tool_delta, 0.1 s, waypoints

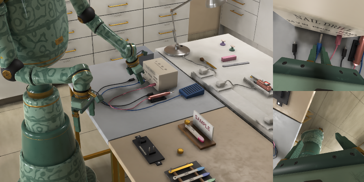R -216 885 1262, 0 100 0, -37 0 -93, 110. L 14 1008 1808, 31 94 15, 43 0 -90, 15. Base. Camera 1044, 0 51 86, 100 1 0

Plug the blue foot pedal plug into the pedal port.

R500500500 L507495503500501499485 B500500500
